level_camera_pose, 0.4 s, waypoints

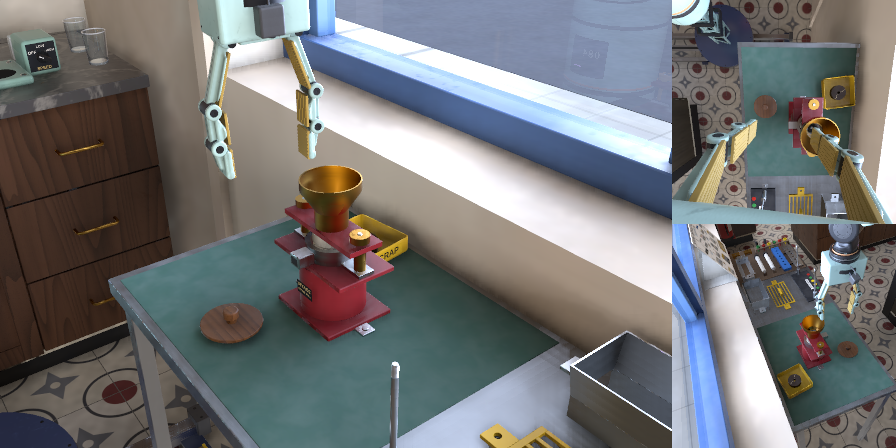R -102 396 905, 2 100 0, 89 -2 46, 106. Base. Camera 677, -1 49 87, 100 2 0
R474599476502600500589498546106 B500500500

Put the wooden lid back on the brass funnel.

R460621471500600500557500582065
